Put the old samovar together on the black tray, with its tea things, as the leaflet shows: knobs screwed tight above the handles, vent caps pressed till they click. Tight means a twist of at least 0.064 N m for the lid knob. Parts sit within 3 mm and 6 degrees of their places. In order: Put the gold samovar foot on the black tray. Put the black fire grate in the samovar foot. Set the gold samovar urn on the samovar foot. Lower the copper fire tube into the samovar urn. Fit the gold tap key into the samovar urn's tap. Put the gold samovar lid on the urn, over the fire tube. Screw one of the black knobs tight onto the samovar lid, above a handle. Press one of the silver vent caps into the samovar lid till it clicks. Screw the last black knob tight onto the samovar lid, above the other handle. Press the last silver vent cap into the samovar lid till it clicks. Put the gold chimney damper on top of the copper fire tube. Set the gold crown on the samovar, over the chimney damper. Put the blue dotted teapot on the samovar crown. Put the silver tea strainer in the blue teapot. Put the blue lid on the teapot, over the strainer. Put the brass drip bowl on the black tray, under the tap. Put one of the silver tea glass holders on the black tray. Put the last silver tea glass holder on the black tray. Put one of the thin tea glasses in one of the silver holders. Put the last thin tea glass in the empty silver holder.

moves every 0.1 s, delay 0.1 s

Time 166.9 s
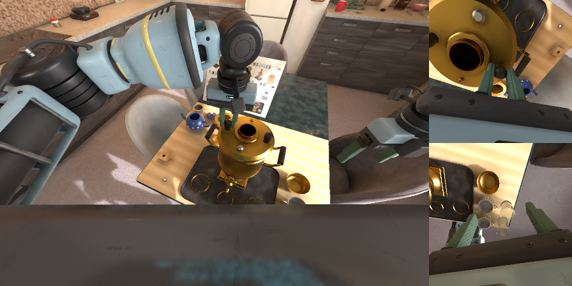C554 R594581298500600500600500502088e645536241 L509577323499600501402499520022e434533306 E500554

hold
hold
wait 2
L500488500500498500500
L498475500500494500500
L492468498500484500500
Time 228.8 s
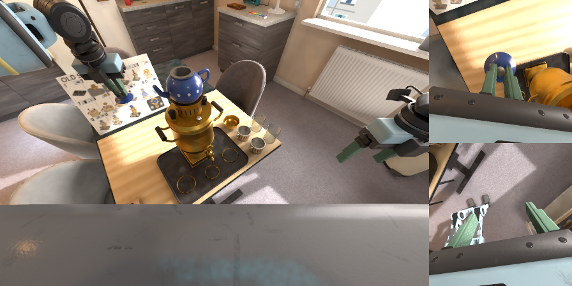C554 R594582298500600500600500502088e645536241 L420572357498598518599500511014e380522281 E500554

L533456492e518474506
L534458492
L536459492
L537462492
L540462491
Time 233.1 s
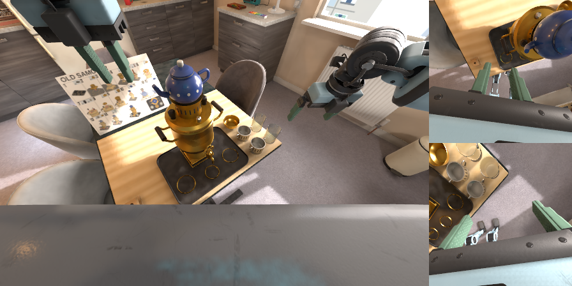C554 R573583340499598521600500505110e630531275 L447541319499599512600500507034e382505275 E500554

R472513544508499501500e474502529 L459531478496501500500
R472515543508499500500 L460532479497501500500
R471515542508498500500 L461534479497501500500
R470518540508498500500 L461535480497501500500
R469522538508499501500 L462536481497501500500
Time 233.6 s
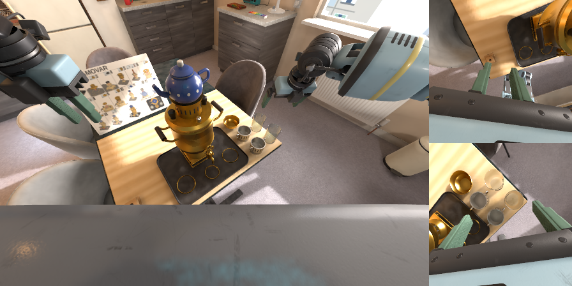C554 R557590363497594534600500507110e614533291 L425559306500600506600500505034e364520258 E500554

R468526534508499501500 L463537482497501500500
R468528530509499500500 L465537483497502500500
R468532525509499500500 L473531487
R469535520508498501500 L481523492499500501500
R470539513508498501500 L490513496499500501500
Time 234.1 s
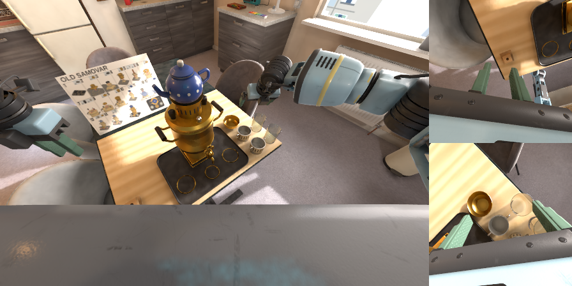C554 R538604380495588547600500509110e596542302 L406578297501600501600499502034e355535239 E500554

R472541507508499501500
R473543499508499501500
R477542494507499501500
R485535495505499500500
R493524500504499500500
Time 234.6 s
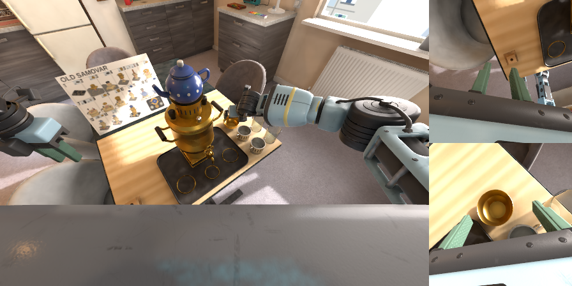C554 R523627382492581558599501511110e583556304 L403581296500600500600500502034e355536236 E500554

R497513501
R499505501
hold
hold
hold
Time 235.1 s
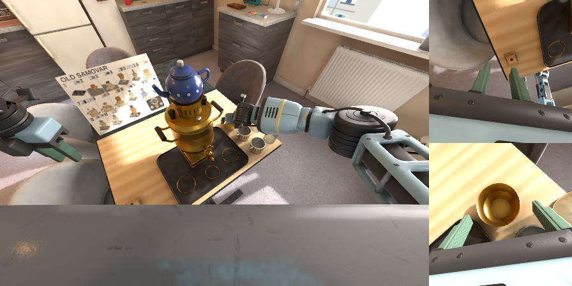C554 R521634383492579561599501512110e581561304 L403581296500600500600500502034e355536236 E500554

hold
hold
R501500501
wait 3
R497502504
R495506508500501501500
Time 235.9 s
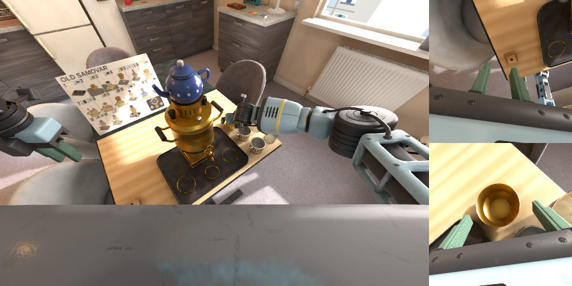C554 R521634383492579561599501512110e581561304 L403581296500600500600500502034e355536236 E500554

R494510510
R497512511501500500500
R498511510
R499510508
hold
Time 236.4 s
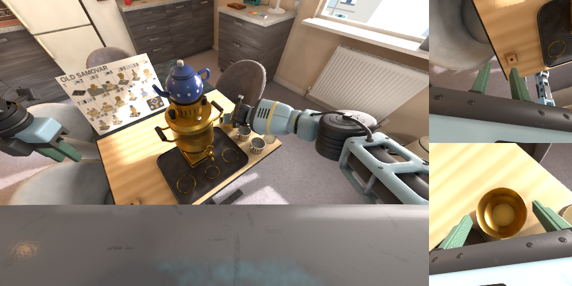C554 R519639388492579561599502512110e573564304 L403581296500600500600500502034e355536236 E500554

R500502501
hold
R500500500500500500460
R500500500500500500460
R500500500500500500460
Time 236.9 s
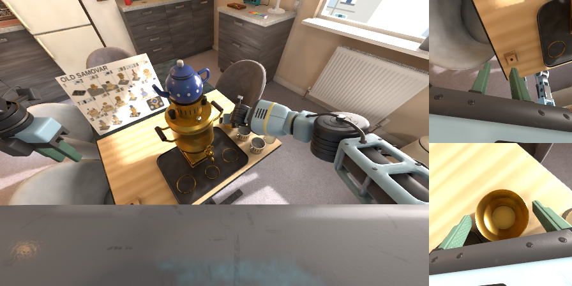C554 R518640389492579561599502512110e572565304 L403581296500600500600500502034e355536236 E500554

R500500500500500500460
R500500500500500500490
R500500500500500500490
R500500500500500500490
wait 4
R501488501500499500500
R502474504500498500500
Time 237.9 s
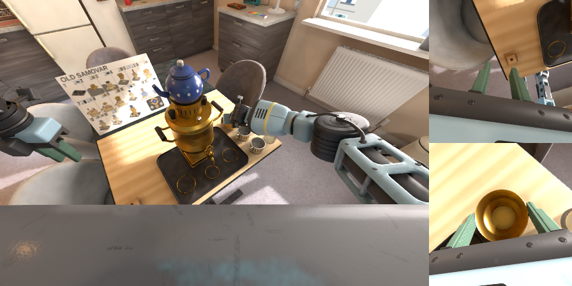C554 R518640389492579561599502512091e572565304 L403581296500600500600500502034e355536236 E500554

R509464512500494500500
R515462515499489500500
R519461501499487500500
R518466481500487500500
R513478463500488500500
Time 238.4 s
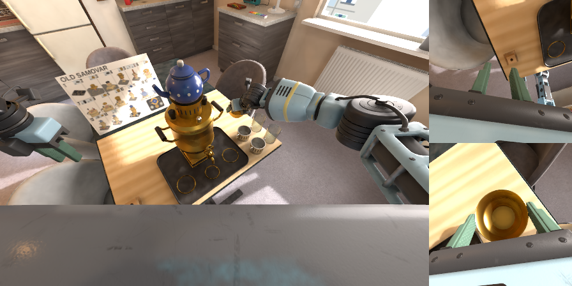C554 R525620391482579559596501528091e582554305 L403581296500600500600500502034e355536236 E500554

R506488451500488501500
R501496447500487500500e539490482
R499500446499487500500
R497503446499487500500
R495506446499487500500
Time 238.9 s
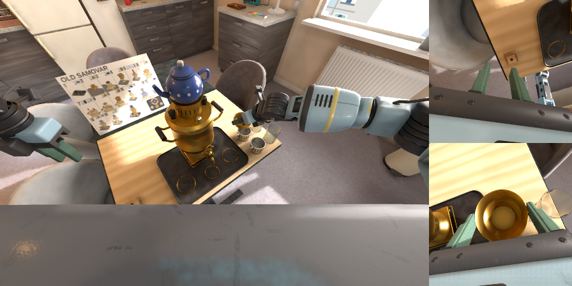C554 R528615365468578553586501550091e606548297 L403582296500600500600500502034e355536236 E500554

R494508446500487500500
R493509445500487500500
R491510446499487500500
R490510447499487500500e512505489
R489512448500487500500e509507490
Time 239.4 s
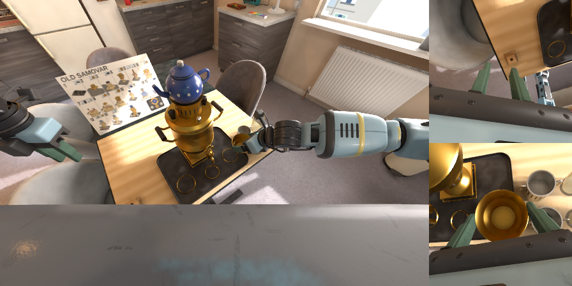C554 R525619335456579544571501570091e617550288 L403582296500600500600500502034e355536236 E500554

R487513448500487500500e506510492
R485513449500487500500e502513494
R483516450499487500500e498517498
R477517456500487500500e491519504
R472520464500488500500e482521510
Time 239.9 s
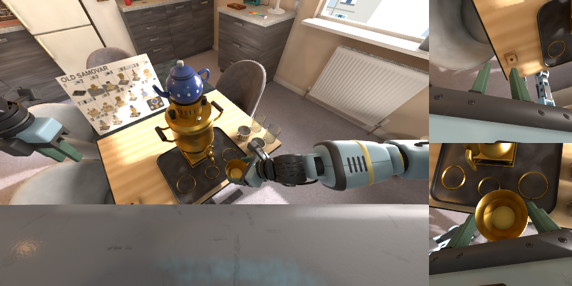C554 R517627307447579532552501585091e620556284 L403582296500600500600500502034e355536236 E500554

R468517489500490501500
R467515513499492500500
R470510528500495500500
R475507533
R480505530
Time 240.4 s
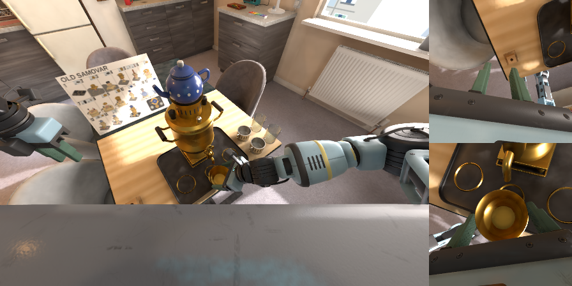C554 R501635309442578524539501592091e605563293 L403582296500600500600500502034e355536236 E500554

R484503523
R491501512
R498500504
hold
hold
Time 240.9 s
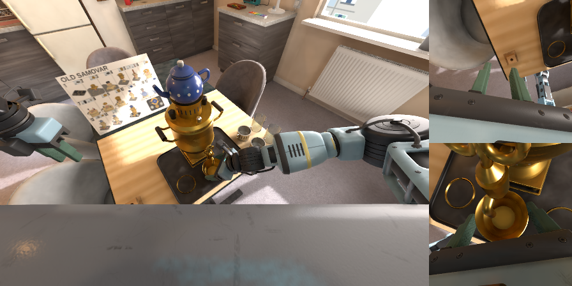C554 R495636317442578524539501592091e597562298 L403582296500600500600500502034e355536236 E500554

R498503500
R496506500
R497506499
R499504500
R500502500
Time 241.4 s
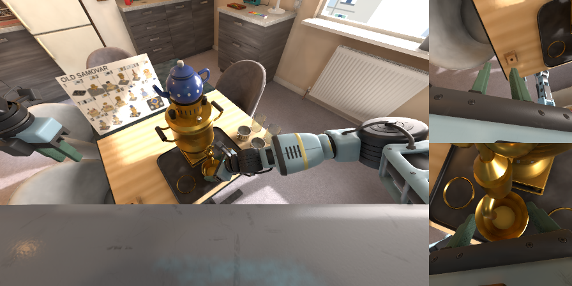C554 R494639317442578524539501592091e596563298 L403582296500600500600500502034e355536236 E500554

hold
hold
R500502500500500499518
hold
hold
hold
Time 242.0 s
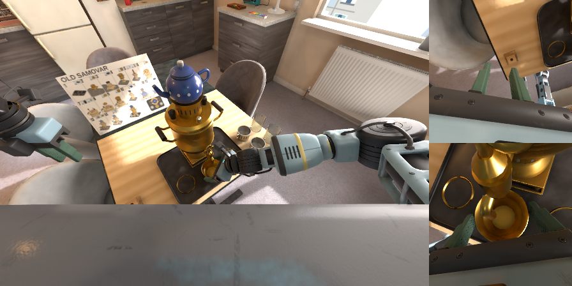C554 R494639317443578524539500592105e595564298 L403582296500600500600500502034e355536236 E500554

R500499500
hold
hold
R500500500
hold
R504495498
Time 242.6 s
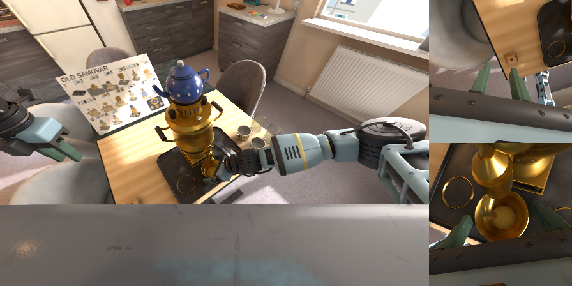C554 R494639317443578524539500592109e595564298 L403582296500600500600500502034e355536236 E500554

R510486495
R519479495499504499500
R529475497498512497500
R536475503497519495480e523483491
R542477510495523493500
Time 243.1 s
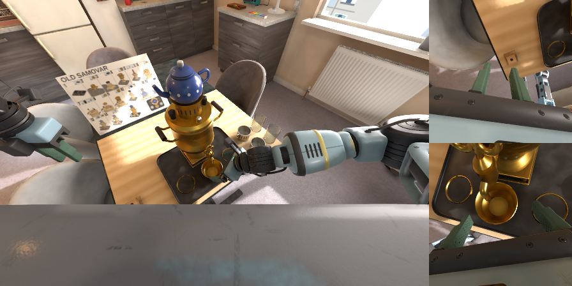C554 R504629315448581529550501587107e603559296 L403582296500600500600500502034e355536236 E500554

R543481519494524493500
R540484528494524494500
R536487535493524494500
R531489540493524495500
R525492543493524496500
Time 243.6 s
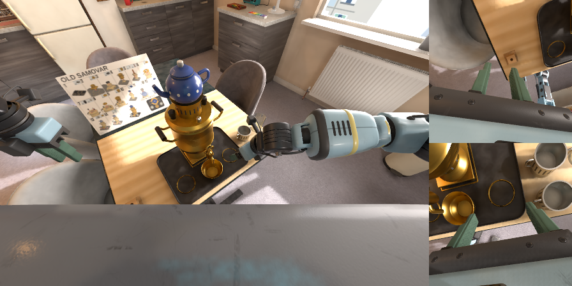C554 R525620330474589537583501556089e612549293 L403582296500600500600500502034e355536236 E500554

R520495545492524496500
R515499546492524497500
R511504547492524498500e471499517
R508512544492524499500
R505519540492523499500
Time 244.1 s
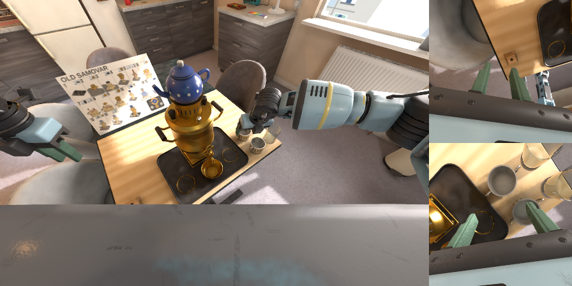C554 R534620355495596529599502513089e602546299 L403582296500600500600500502034e355536236 E500554

R502525530494519500500
R501525518497512500500
R501519507498506500500
R501509501
hold
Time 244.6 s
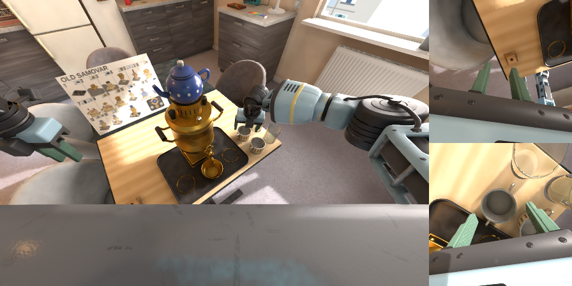C554 R534631366501598519599501487089e587554304 L403582296500600500600500502034e355536236 E500554

hold
hold
R499505503501501500500
R498509505
R498513504501500499500
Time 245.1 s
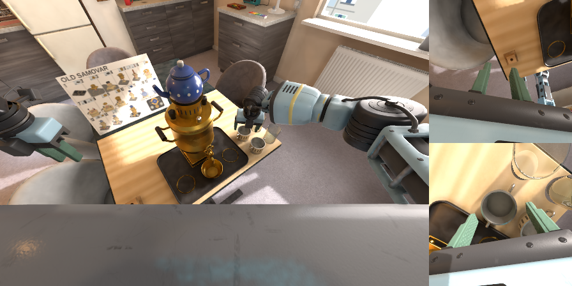C554 R534633367501598520599501486089e586554304 L403582296500600500600500502034e355536236 E500554

R499514504
R500513503
R501510502
R500506501
hold
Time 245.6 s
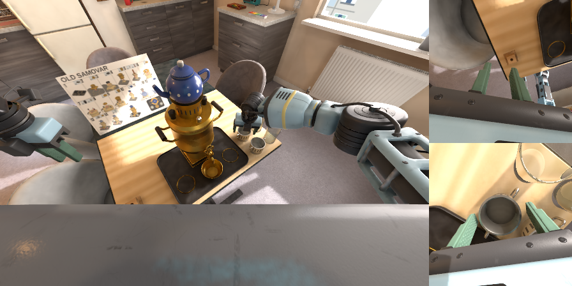C554 R534639369502598521599501487089e583558304 L403582296500600500600500502034e355536236 E500554

hold
R500500500500500500460
R500500500500500500460
R500500500500500500460
R500500500500500500460
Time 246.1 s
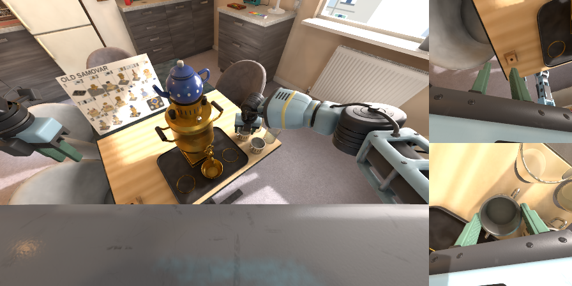C554 R534639369502598521599501487070e582559304 L403582296500600500600500502034e355536236 E500554

R500500500500500500490
R500500500500500500490
R500500500500500500490
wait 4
R500487500
R500472498
R499459494
R498454486
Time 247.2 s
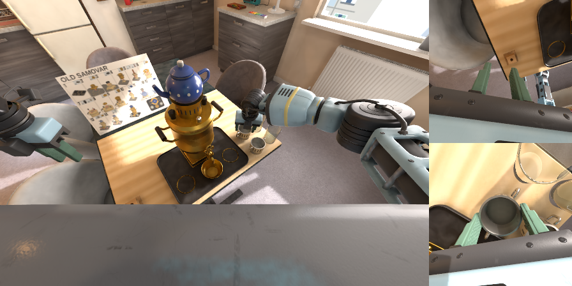C554 R534633369502598521599501487069e584555304 L403582296500600500600500502034e355536236 E500554

R496452479500501501500
R495455473
R494459467499500500500
R493462463
R490466460e513478494
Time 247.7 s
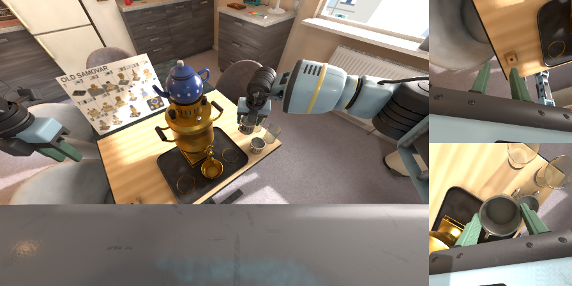C554 R532609356502598522599501486069e595542302 L403582296500600500600500502034e355536236 E500554

R488469458e509479495
R486472456e505482496
R484475455e501485498
R481480454e495487501
R478484454499500501500e491488503
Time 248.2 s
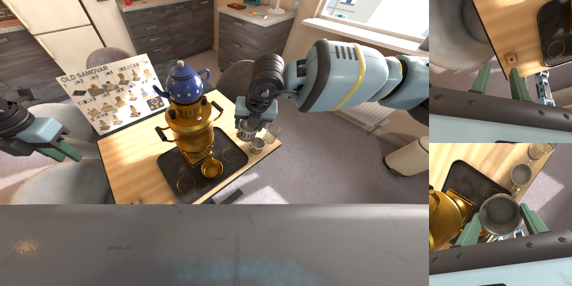C554 R526592333502598522599501487069e599531300 L403582296500600500600500502034e355536236 E500554

R475487455
R471493455
R466500458
R462507463
R460514470
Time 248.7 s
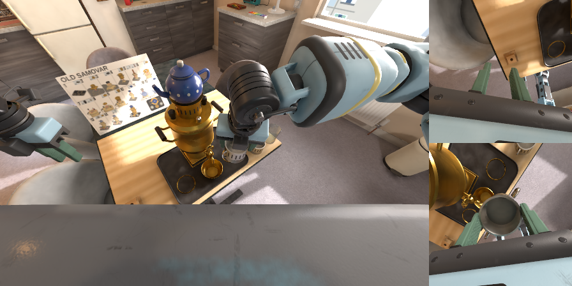C554 R512587308501598521599501487069e588527304 L403582296500600500600500502034e355536236 E500554

R458520477
R458527485
R459532492e454517504
R461535499
R463537504
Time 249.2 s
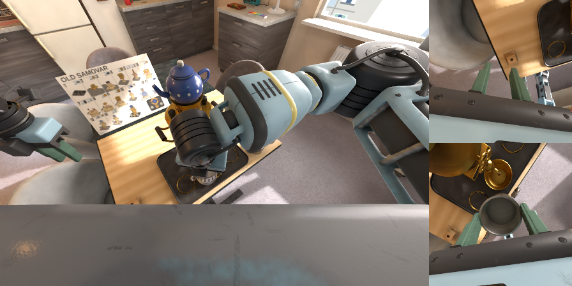C554 R490600296502598520599501486069e562533308 L403582296500600500600500502034e355536236 E500554

R467539509
R469541513
R473543514
R478543514501500500500
R487537510
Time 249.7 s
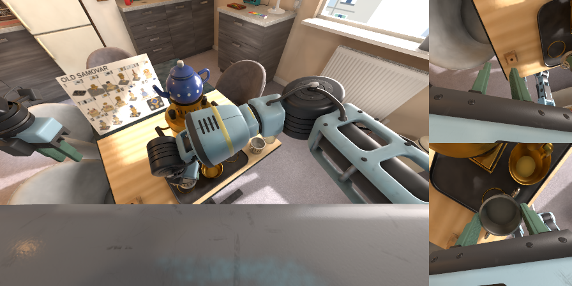C554 R472622300502598520599501486069e544548306 L403582296500600500600500502034e355536236 E500554

R495529505
R500516502
R501505501
hold
hold
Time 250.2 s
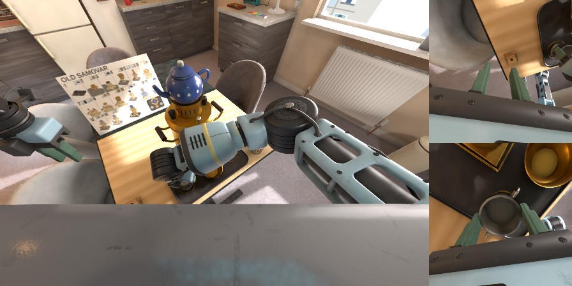C554 R468635303502598521599501486069e539555304 L403582296500600500600500502034e355536236 E500554

R500504499
R500507498
R500508498
R500506499
R500504500
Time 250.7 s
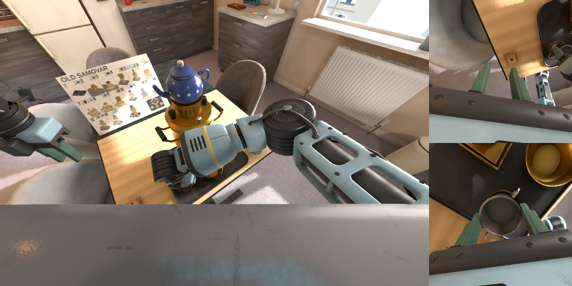C554 R468637302502598520599501486069e539557303 L403582296500600500600500502034e355536236 E500554

hold
hold
R500500500501500500515
hold
hold
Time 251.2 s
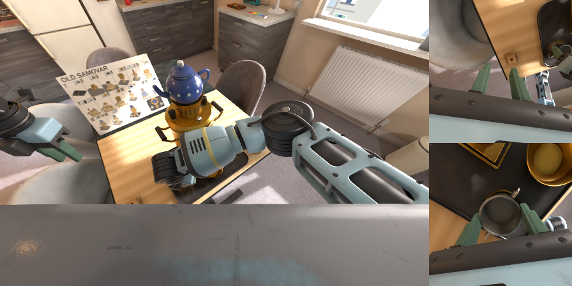C554 R468638302502598521599501486072e538557303 L403582296500600500600500502034e355536236 E500554

hold
hold
hold
R500488497
R501475495
R509468493
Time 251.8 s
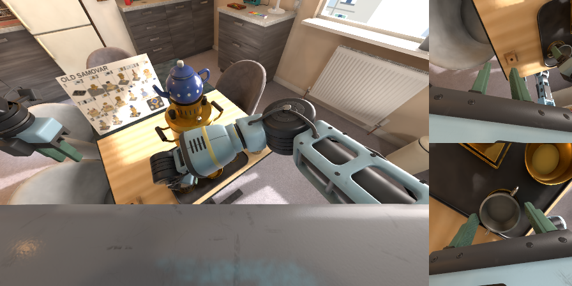C554 R468634301502598521599501486084e538556303 L403582296500600500600500502034e355536236 E500554

R520467490
R533469492499500500500
R542475495499500500504
R547481498
R549484502
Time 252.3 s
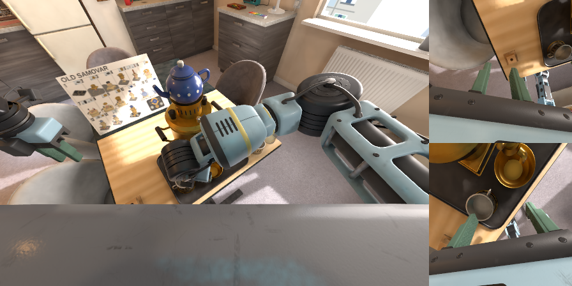C554 R484618298501598521599502486088e552545308 L403582296500600500600500502034e355536236 E500554

R550487506
R550490510
R549493514
R548495517
R546497522
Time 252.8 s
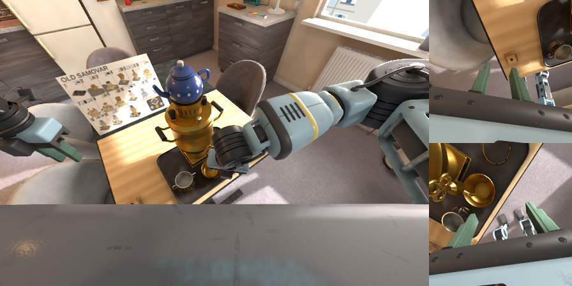C554 R511613304501598521599502486088e580538307 L403582296500600500600500502034e355536236 E500554

R544500525e544493483
R542503529499501499500e538495483
R539504533e533498483
R536507536e526501485
R533510537500500500500e519504488
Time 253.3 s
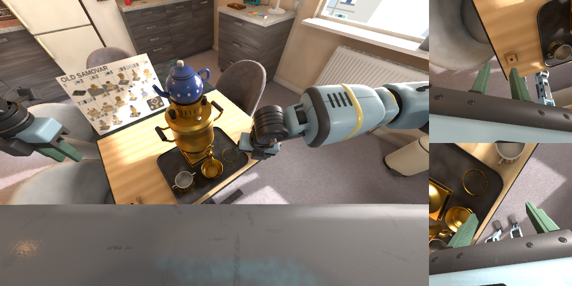C554 R533613320502598521599501486088e604536298 L403582296500600500600500502034e355536236 E500554

R529515539e512507493
R525517541e504508498
R520522540
R515526536
R509527524
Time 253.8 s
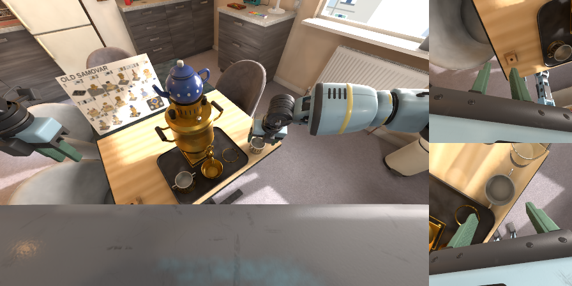C554 R547623342502598520599501486088e609540295 L403581296500600500600500502034e355536236 E500554

R503523513
R500513505
R500504501
hold
hold
hold
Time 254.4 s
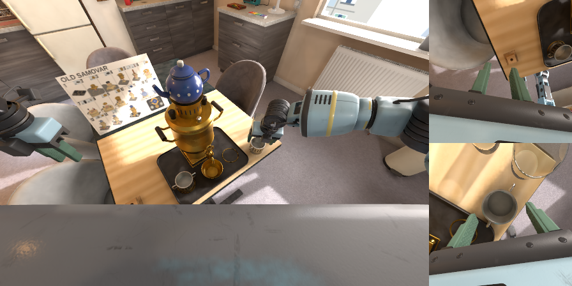C554 R548631348502598521599501486088e606545297 L403582296500600500600500502034e355536236 E500554

R499509503500499500500
R499518505501498499500
R500519504
R500514503
R500508502
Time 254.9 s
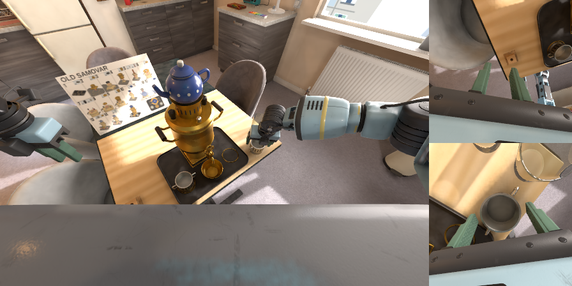C554 R548638349502598521599501487088e604549298 L403582296500600500600500502034e355536236 E500554

hold
hold
R500500500500500500460
R500500500500500500460
R500500500500500500460
R500500499500500500460
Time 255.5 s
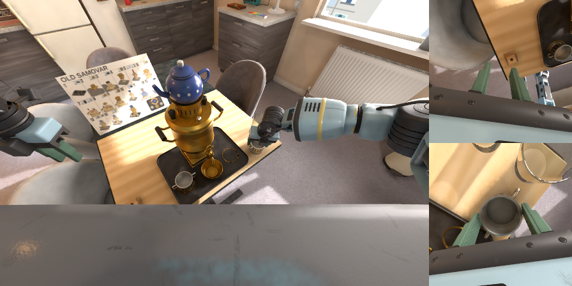C554 R548639350502598521599501487070e603550298 L403582296500600500600500502034e355536236 E500554

R500500499500500500490
R500500500500500500490
R500500500500500500490
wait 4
R500489500
R498477499
R491468495
